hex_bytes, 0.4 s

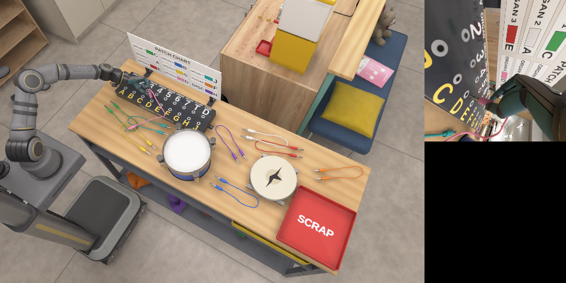R -314 1153 852, 57 60 -56, 70 0 72, 1, tips 14 31 104, 13 49 105, 6 38 53. Base. Camera 1259, 0 89 45, 100 0 0

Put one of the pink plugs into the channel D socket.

82580181B800800800FEA800800800800800800800800800800800800
